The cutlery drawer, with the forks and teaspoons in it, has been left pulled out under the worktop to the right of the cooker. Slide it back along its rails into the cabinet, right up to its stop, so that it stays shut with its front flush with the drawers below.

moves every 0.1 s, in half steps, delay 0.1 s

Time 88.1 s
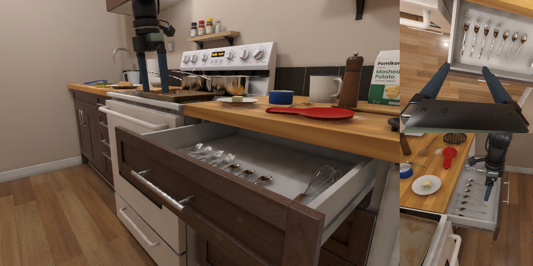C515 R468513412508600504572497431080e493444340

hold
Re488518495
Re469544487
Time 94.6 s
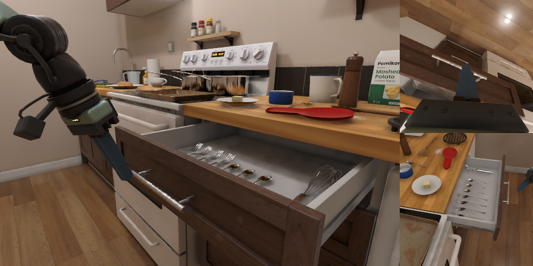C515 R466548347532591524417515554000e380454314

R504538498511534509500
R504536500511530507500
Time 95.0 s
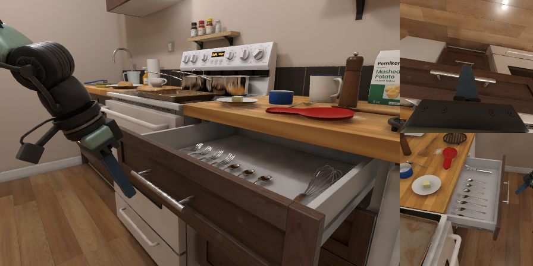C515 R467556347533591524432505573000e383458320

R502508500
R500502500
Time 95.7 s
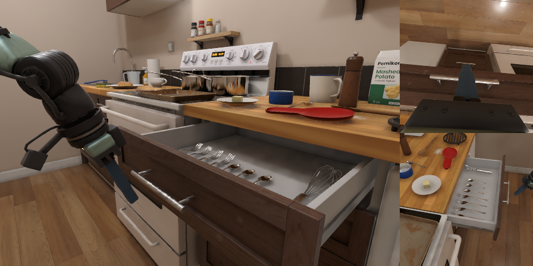C515 R468558348533591525436502576000e384460322

R538506531502500496500
R541502535502500496500
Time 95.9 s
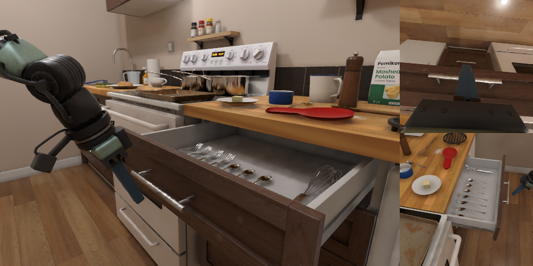C515 R471560350534591525436503576000e387461322

R541500535e528520522
R553498544502500498500e538524527
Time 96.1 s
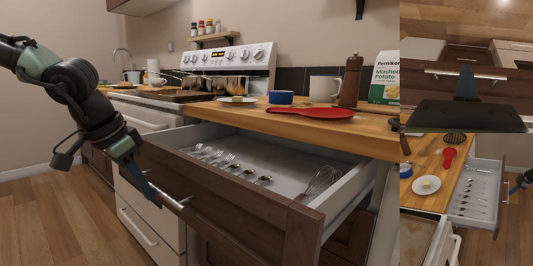C515 R475560353535590526436503576000e390464324

R568496556502500498500
R577496564502500496500
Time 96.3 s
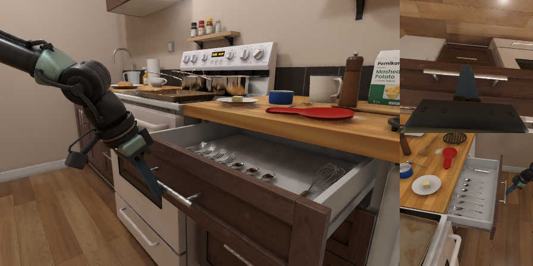C515 R480560357535590526436503576000e393466327

R583496569
R586494573504500496500
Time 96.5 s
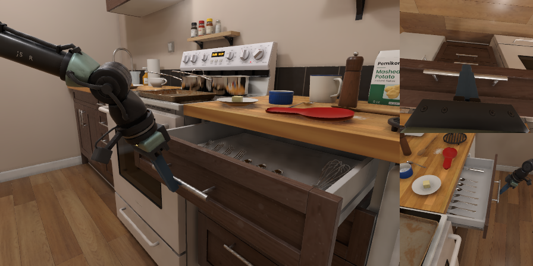C515 R487561364535590526436503577000e400470329

R586494573506500494500
R586494573509500489500
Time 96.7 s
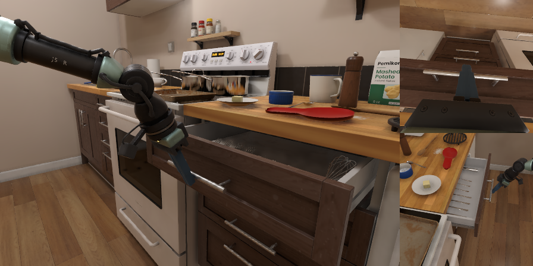C515 R496561372536589527436502577000e409473331

R586496573513500485500
R586496573517500483500
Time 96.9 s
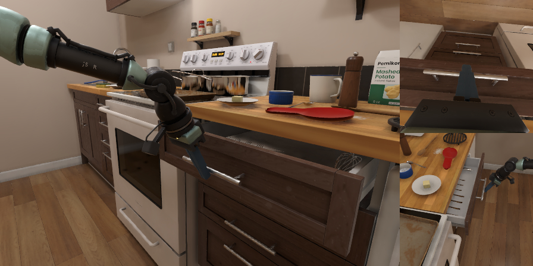C515 R506561380539587530436503577000e418475331

R586496573518498481500
R583496569518498481500
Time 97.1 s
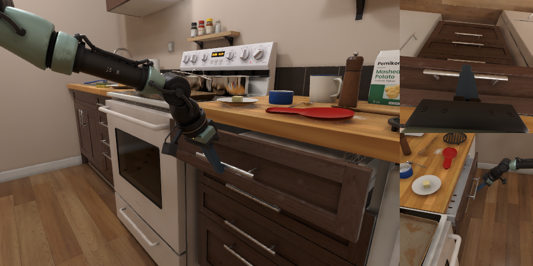C515 R515561388544583535436502577000e428476331

R577496564515500483500
R568498556511500487500
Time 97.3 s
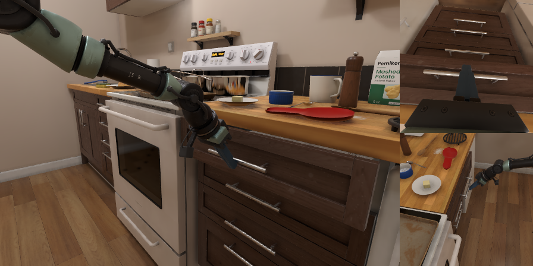C515 R524561396549577540435501576000e438476332

R556496547509500491500
R541496535
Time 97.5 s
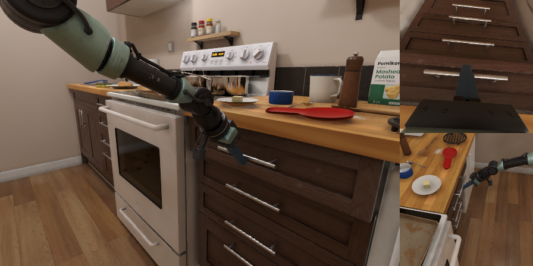C515 R532561402553573544435501576000e448475334

R528496524502500498500
R515498513
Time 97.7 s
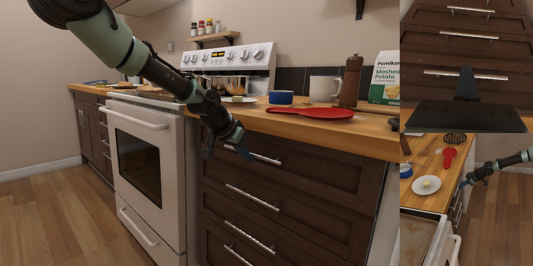C515 R536561406554571545435501576000e455472337

R502500504
R502498502
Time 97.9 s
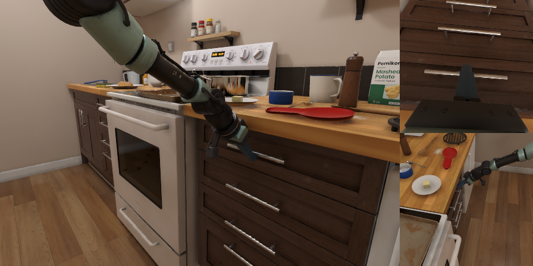C515 R538560408554571545436501576000e458471339

hold
R502498502500498500540
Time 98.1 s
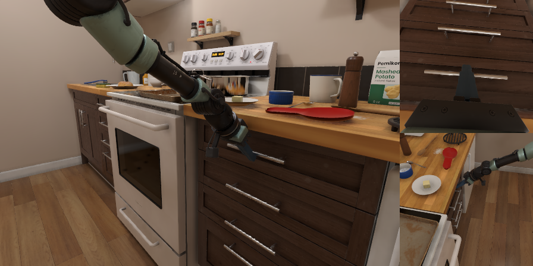C515 R538560408554571545436501576000e458471339

R493498493500500500540
R476498480500500500540
